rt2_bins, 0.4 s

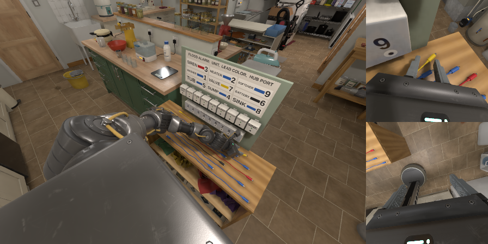R 391 -382 442, 0 0 -100, 0 -100 0, 110. L 636 158 40, 65 -41 -64, -53 -85 0, 35. Base. Head 48 47. Camera 103 60 745, 46 51 -73, 74 -67 0

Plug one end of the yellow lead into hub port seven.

0 128 128 128 128 128 128 0 132 120 122 128 128 116 181 128 128 128 128 128
